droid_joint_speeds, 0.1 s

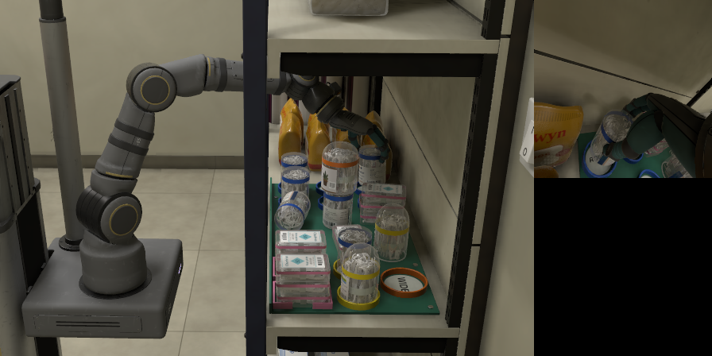R joints -45 18 -26 83 -39 48 90, 595 130 85, 38 11 -92, 70 -69 21, 51, tips 13 8 105, 18 71 105, 3 71 105. Torso joints 399. Base. Camera 399 -1247 631, -2 92 -40, 100 2 0

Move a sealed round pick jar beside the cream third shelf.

[0.00, 0.00, 0.00, 0.01, -0.01, -0.02, 0.01, 0.55, 0.000, 0.000, 0.000, 0.000, 0.000, 0.000, 0.000, 0.000, 0.000, 0.000, 0.000, 0.000, 0.00]
